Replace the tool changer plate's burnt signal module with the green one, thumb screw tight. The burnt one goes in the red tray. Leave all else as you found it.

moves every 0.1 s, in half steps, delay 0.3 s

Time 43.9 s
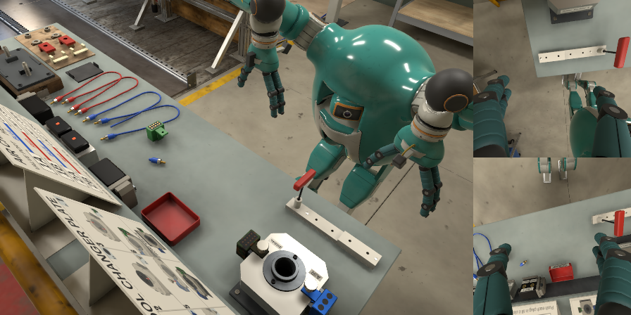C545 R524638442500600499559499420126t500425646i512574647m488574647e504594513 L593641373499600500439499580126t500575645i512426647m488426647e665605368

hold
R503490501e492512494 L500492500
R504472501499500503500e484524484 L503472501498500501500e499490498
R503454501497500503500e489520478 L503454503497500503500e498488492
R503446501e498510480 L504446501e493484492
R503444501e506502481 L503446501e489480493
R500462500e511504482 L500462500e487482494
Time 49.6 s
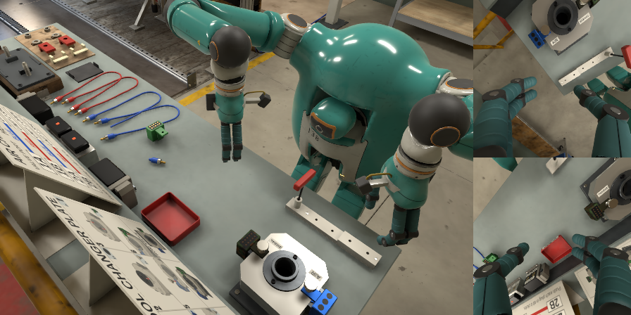C545 R504639398500600500510500401060t500458646i512536646m488536646e476596465 L572635345500600500488500599055t500542646i512469647m488469647e645598341

R477524512500534500500i500504500m500504500 L454510511500536500500t500483495i500515496m500515496
R478524513500536500500 L454510511500536500500t500497499i500503499m500503499
R478524513500536500500 L454510511499534502500t500486497i500509498m500509498
R478526513500536500500 L454512511500534500500t500503502i500493502m500493502
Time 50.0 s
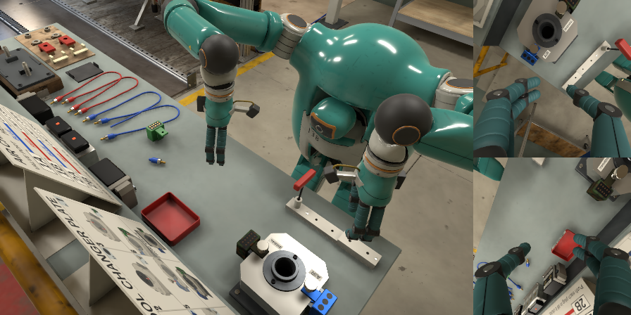C545 R499645401500600500483500401068t500457646i512542647m488542647e474598470 L562637347500600500515500599039t500531645i512475646m488475646e636598340

R478526513500536500500 L454512511500536500500t500504502
R477524512500534500500 L453512513500536500500
R477522512500532500500e496502517 L453510513500536500500
R481522510500532500500e496500517 L454510511498536499500
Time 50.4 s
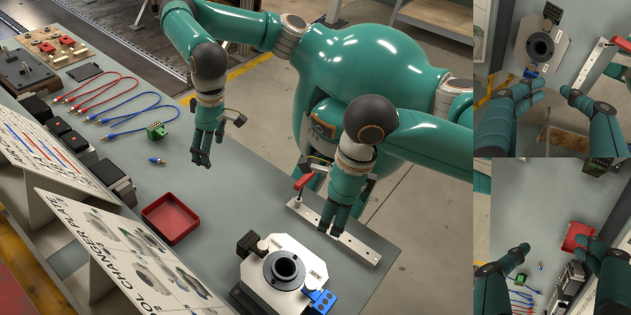C545 R494650404500600500457500410069t500456646i512543647m488543647e472600474 L552640350500600500541500591026t500522644i512479646m488479646e625600341

R485516508500526500500 L454512511499536502500
R489514507500518500500 L454514511500536500500
L454510511500534500500
R497502503500502500500 L457512511500534500500
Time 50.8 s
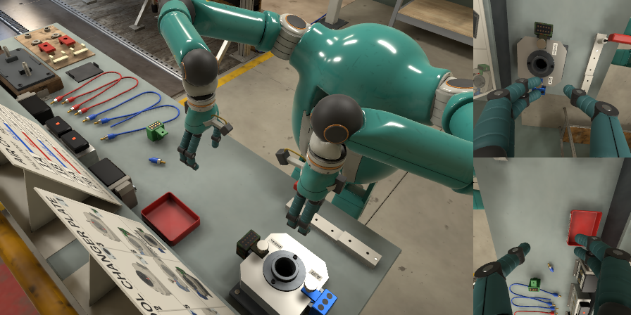C545 R490655406500600500437500423069t500456646i512543647m488543647e471601478 L542642353500600500564500577035t500527645i512475647m488475647e615602343

L461518509499536502500
R500500500 L468524507499536502500
L478530505500536500500
L483534504500536500500
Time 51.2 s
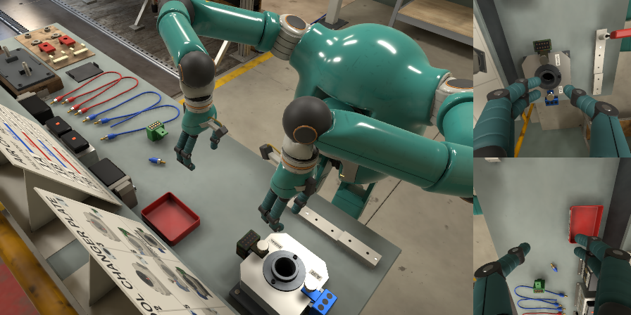C545 R488656407500600500432500426069t500456646i512543647m488543647e470602479 L532645355500600500582500557035t500527645i512475647m488475647e605604345

L490542502500536500500
L496546502498536499500
L500546500498534499500
L500542500500530500500
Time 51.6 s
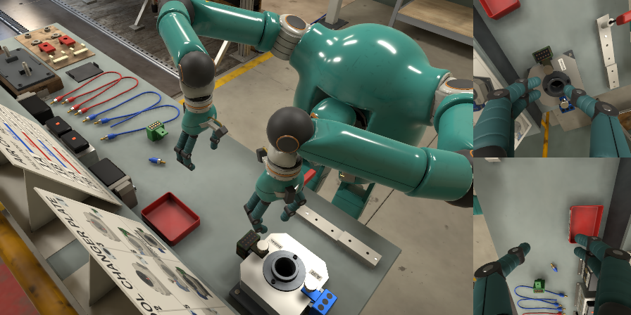C545 R488656407500600500432500426069t500456646i512543647m488543647e470602479 L527652356499600500595501533035t500527645i512475647m488475647e601607347

L500532500500524500500
L500522500500516500500
hold
L500504500
